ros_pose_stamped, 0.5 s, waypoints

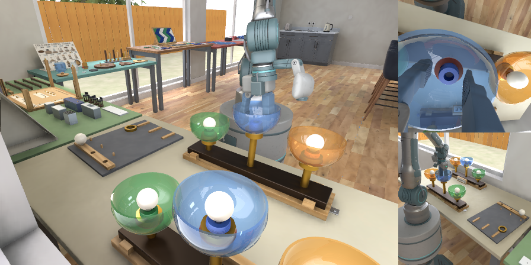R 266 341 198, -5 17 -98, -32 93 18, 65. Base. Camera 737 805 484, -43 -79 -44, -88 47 1
pose: {position: {x: 0.2660, y: 0.3406, z: 0.1978}, orientation: {x: 0.161, y: -0.983, z: -0.089, w: 0.009}}
gripper: {position: 0.0648}
base: {forward: 0.0000, left: 0.0000, turn_left: 0.000}

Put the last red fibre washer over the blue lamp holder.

pose: {position: {x: 0.2665, y: 0.3396, z: 0.2227}, orientation: {x: 0.161, y: -0.983, z: -0.088, w: 0.011}}
gripper: {position: 0.0636}
